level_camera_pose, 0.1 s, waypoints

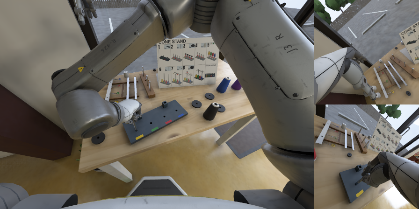R -103 366 240, 3 100 6, 40 -6 91, 0, tips 18 44 133, 25 57 135, 6 61 134, -11 47 60. L -232 64 459, 1 100 0, 20 0 -98, 104, tips 9 10 133, 25 -112 135, 6 -113 135, -11 -113 131. Base. Camera 475, 0 74 67, 100 0 0
R474592310503600506540494591000t500500500i500500500m500500500r500500500 L442516365501600500520500402104t500500500i500500500m500500500r500500500 B500500500

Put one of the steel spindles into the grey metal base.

R474593310503600506540494591001t497509497i500499499m500493496 L442516365500600500519500402104
